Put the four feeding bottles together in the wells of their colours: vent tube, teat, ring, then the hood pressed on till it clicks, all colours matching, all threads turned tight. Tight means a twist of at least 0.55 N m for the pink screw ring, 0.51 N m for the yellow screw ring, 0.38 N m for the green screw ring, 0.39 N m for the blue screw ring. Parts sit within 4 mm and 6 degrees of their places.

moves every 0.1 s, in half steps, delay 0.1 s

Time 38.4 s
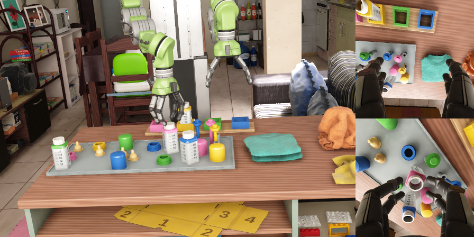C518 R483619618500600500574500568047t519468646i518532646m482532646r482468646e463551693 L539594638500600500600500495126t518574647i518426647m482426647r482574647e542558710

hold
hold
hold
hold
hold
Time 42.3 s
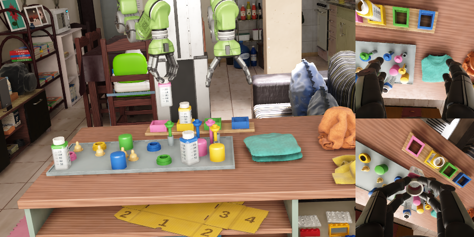C518 R480592662500600498590501543013t519485645i518514645m482515646r482484646e455552729 L539594638500600501600500495126t518574647i518426647m482426647r482574647e542558710

R452554596506520501500
R462576568504514502500
R475590541501510502500
R489574520t500508496i500487494m500485494r500515494e489530527
R497546507t500507497i500489495m500487495r500513495
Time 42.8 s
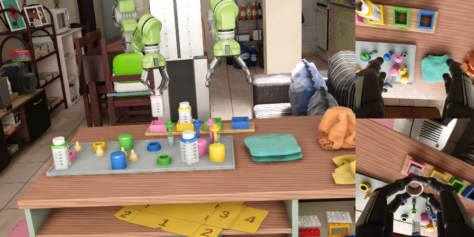C518 R471610681500600499595500530013t519485645i518514645m482515646r482484646e447567751 L539594638500600500600500495126t518574647i518426647m482426647r482574647e542558710

R499522503t499508497i500487495m500485494r500515494
Rt499507498i500489496m500487495r500513495
R498498504500500500500t499506498m500488496r500512496
hold
Ri500490496
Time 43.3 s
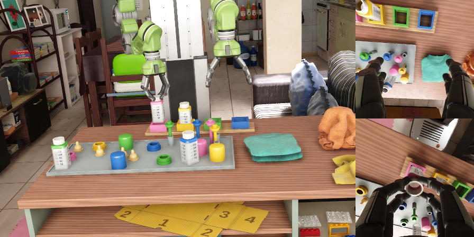C518 R471614681500600500595500530014t519484646i518515645m482515646r482484646e446569753 L539594638500600500600500495126t518574647i518426647m482426647r482574647e542558710

hold
hold
R501498502
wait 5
R500500500
hold
hold
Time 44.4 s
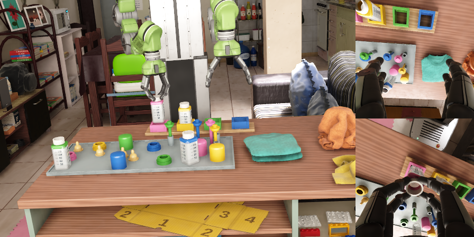C518 R471614681500600500595500530014t519484646i518515645m482516646r482484646e446569752 L539594638500600500600500495126t518574647i518426647m482426647r482574647e542558710

hold
R501500502500498500500
R503502501500494500500
R502504499500494500500
R500506500
R499508503
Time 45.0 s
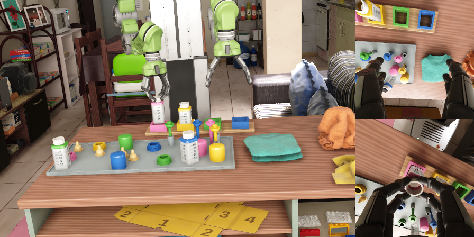C518 R471615680500600500594500533014t519484646i518515645m482516646r482484646e447569752 L539594638500600500600500495126t518574647i518426647m482426647r482574647e542558710

R499508503
R499510503t499508497m501487495r501514495
R499498503t499510496i501488495m501485494r501516493
Ri501487495m501485494r501517493
Ri501487495r501517493
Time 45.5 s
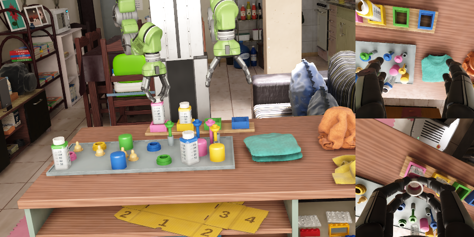C518 R471615681500600500594500533014t519484645i518514645m482515646r482484646e447569752 L539594638500600500600500495126t518574647i518426647m482426647r482574647e542558710

Ri501487495m501484494r501516493
hold
hold
R499494503t499507497i501491497m501488495r501512495
R500490500i501491497
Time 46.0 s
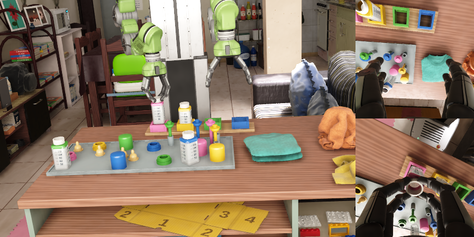C518 R471615681500600500594500533014t519485645i518514645m482515646r482484646e447569752 L539594638500600500600500495126t518574647i518426647m482426647r482574647e542558710

R500492500i501491497m501488496r501512496
Ri501490497m501488496r501512496
hold
hold
hold
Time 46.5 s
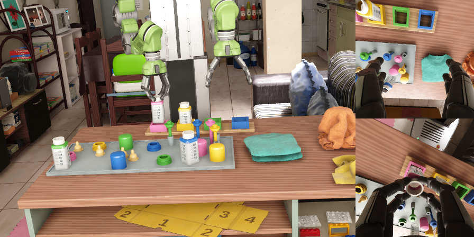C518 R471614680500600500594500533014t518485645i518515646m482516646r482484646e447569752 L539594638500600500600500495126t518574647i518426647m482426647r482574647e542558710

Ri501490496m501487495r501512495
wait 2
R499500503
R499502506497504499500
R499504506497506499500
R499506503
R501508502
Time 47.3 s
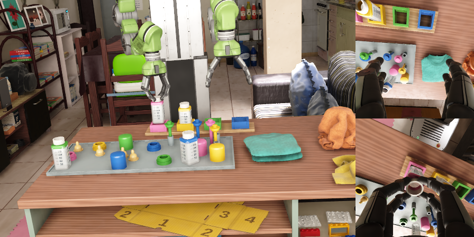C518 R471615681500600499595500531014t518485645i518515646m482516646r482484646e446569753 L539594638500600500600500495126t518574647i518426647m482426647r482574647e542558710

R501508502
R499508503
R499508503
R498508501499500498500
R500508500
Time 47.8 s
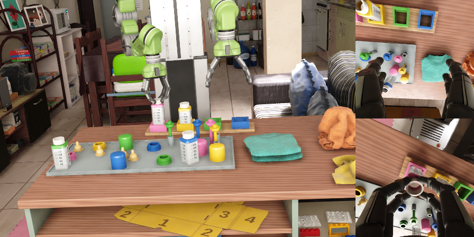C518 R471617681500600499595500530014t518485645i518515646m482516646r482484646e446571753 L539594638500600500600500495126t518574647i518426647m482426647r482574647e542558710

R501508502
R499508503
R499508503
R499508503
R499508503
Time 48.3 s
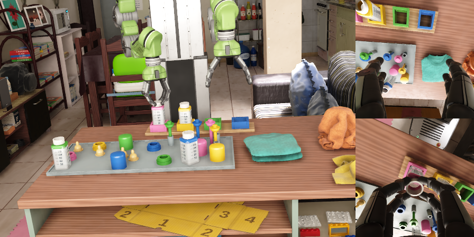C518 R471620681501600499595500530014t518485645i518515646m482516646r482484646e446572753 L539594638500600500600500495126t518574647i518426647m482426647r482574647e542558710

R498508501
R500508500
R501508502
R499506503
hold
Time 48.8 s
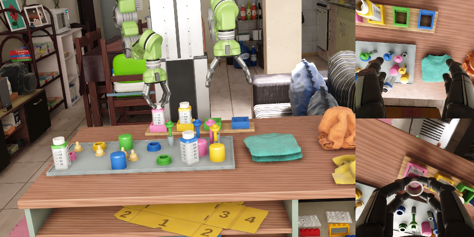C518 R471622681501600499595499530014t518485645i518515646m482516646r482484646e446573754 L539594638500600500600500495126t518574647i518426647m482426647r482574647e542558710

Ri501490496m501487495r501511496
Rt500508497i501488495m501485494r501514495
Rt500507497i501490496m501487495r501512496
Rt500504499i500495498m500493498r500506498 L496496501500490500500t500494500i500506500m500506500r500494500
Rt499500500i500500501m500500501r500501500e502502499 L491492497500470500500t500489500i500511500m500511500r500489500e496480498
R499500503500498500500t500499500i500501500m500501500r500499500 L480496492500446500500t500489500i500512500m500512500r500488500
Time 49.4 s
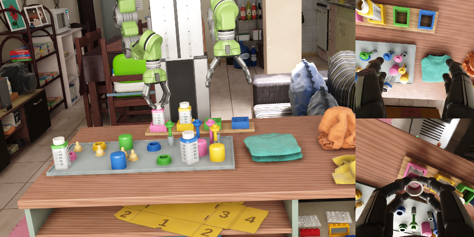C518 R471623681501600498595500530014t519485645i518515646m482516646r482484646e446573754 L539594638500600501600500498126t518573647i518427647m482427647r482573647e542558710

Rt500498500i500501500m500502500r500499500 L469504487499420498500t500491500i500511500m500511500r500489500
R499498503t500498499i500502499m500502499r500498499 L464512483499402498500t500493500i500511500m500511500r500489500
R498496501500498500500t500497500i500503500m500503500r500498500 L464518483497396499500t500494500i500511500m500511500r500489500
R497484499500500500500t499490500i500511500m500511500r500490500 L464534483498398501500t500495500i500511500m500511500r500489500
R494464499500506500500t499490501i500513500r500489500 L467558484498400501500t500494500i500511500m500511500r500489500
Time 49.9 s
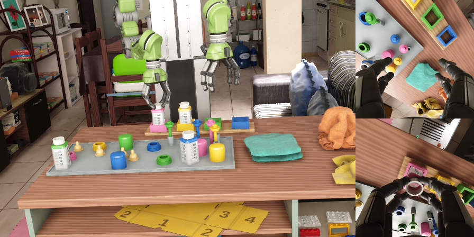C518 R471622681501600499595500532020t519481645i518518646m482519646r482481646e446573754 L531597634501600500574499567095t518557647i518446647m482446647r482554647e539552708

R474452491500524500500t500493501i500509500r500492500 L472582488498416501500t500493500i500511500m500511500r500489500
R441448475500548500500m500503500e502492492 L483598493497444499500t500492500i500511500m500511500r500489500e493520497
R415456464503570501500 L489590498497472499500t500491500i500512500m500512500r500488500
R400470457503582501500i500499500 L496562501498490501500t500491500i500512500m500512500r500488500
R392482456501586502500 L499532503498498501500t500491500i500506500m500506500r500494500
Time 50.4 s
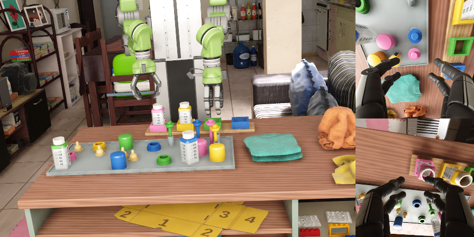C518 R459611676501600499600499499041t519472646i518529646m482528646r482472646e446570750 L525618630501600500519499598069t518547647i518462647m482462647r482538647e536555706

R392486456501588502500 Lt500491500i500506500m500506500r500494500
R392486456501588502500 Lt500488500
R392486456501588502500 L501498502t500496499i500507498m500507498r500493498
R398486458499584503500 Lt500486496i500523493m500523493r500477493
R405488461499578503500 Lt500496500i500501500m500501500r500499500
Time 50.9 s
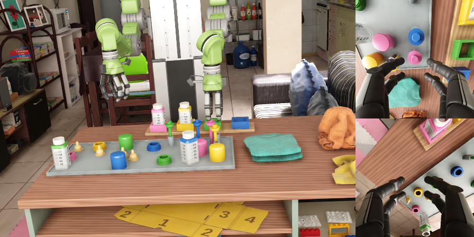C518 R430607664501600500567500426040t519472646i518528646m482528646r482471646e442569736 L524622630500600500518500598044t518532647i518472647m482472647r482528647e537557707

R425490469499562503500 Lt500491498i500508498m500508498r500492498
R453492481498540501500 L499498503t500503502i500489503m500489503r500511503
R478494493498520501500 Li500492502m500492502r500508502
R493496500
hold
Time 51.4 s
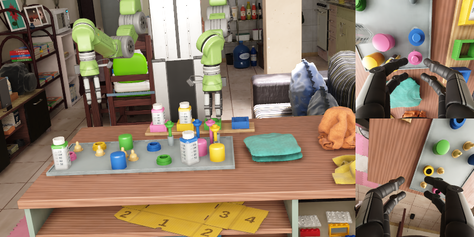C518 R412605656500600500524500403040t519472646i518528646m482528646r482471646e435568726 L524622630500600500518500598035t518527646i518476646m482476646r482524646e537557707

R501498502500500500500
hold
hold
L501506502t500495500i500505500m500505500r500495500
L501514502
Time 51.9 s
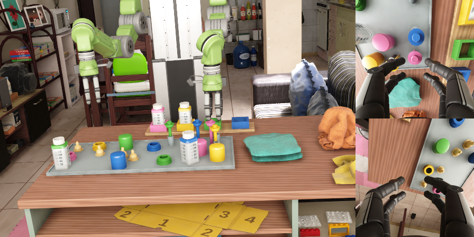C518 R412605656500600500524500403040t519472646i518528646m482528646r482471646e435568726 L524622630500600500518500598040t518528647i518472647m482472647r482528647e537557707

L504516502t500495500i500505500m500505500r500495500
L502512503t500495500i500505500m500505500r500495500
L501508502t500495500i500505500m500505500r500495500
L501504502t500495500i500505500m500505500r500495500
L501502502t500495500i500505500m500505500r500495500
